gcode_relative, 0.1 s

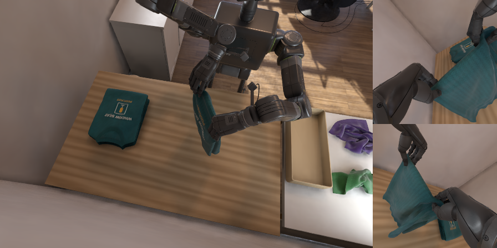R 374 -89 387, 14 -5 -99, 92 -37 15, 2, tips 21 62 116, 23 81 129, 4 77 127, -12 76 122, -27 78 109. L 544 6 389, 8 -18 -98, -38 91 -20, 4, tips 15 -31 125, 21 -51 126, 3 -50 126, -13 -48 122, -28 -48 109. Base. Camera 836 -7 1070, -38 -13 -92, -31 95 -1

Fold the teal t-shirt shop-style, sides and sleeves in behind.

T1 G91 G1 X1.5 Y-5.3 Z1.4 A0.0 B-0.2 C2.3 S0.0
T2 G91 G1 X-1.8 Y-0.2 Z1.3 A-0.4 B-0.1 C1.8 S0.0
